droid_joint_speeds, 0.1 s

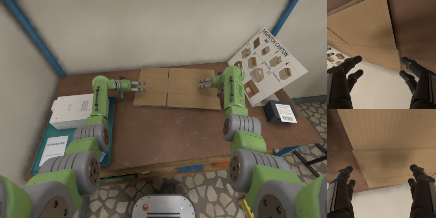R joints 13 38 16 37 34 -72 -85, 769 -302 56, 53 9 -84, 1 99 11, 126, tips 18 -74 147, 18 74 147, -18 74 147, -18 -74 147. L joints 11 37 6 46 67 -73 -111, 758 162 65, 56 -55 -62, 42 83 -36, 90, tips 18 53 146, 18 -53 147, -18 -53 147, -18 53 146. Torso joints 678. Base. Head 0 55. Camera 107 0 754, 57 0 -82, 0 -100 0

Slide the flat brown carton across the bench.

[0.00, 0.10, -0.18, -0.13, -0.05, 0.26, -0.16, 0.00, 0.000, 0.000, 0.000, 0.000, 0.000, 0.000, 0.000, 0.000, 0.000, 0.000, 0.000, 0.000, 0.00, 0.13, -0.16, -0.21, 0.04, 0.19, -0.27, 0.29, 0.000, 0.000, 0.000, 0.000, 0.000, 0.000, 0.000, 0.000, 0.000, 0.000, 0.000, 0.000, 0.000, 0.000, 0.000, 0.00, 0.00, 0.00]
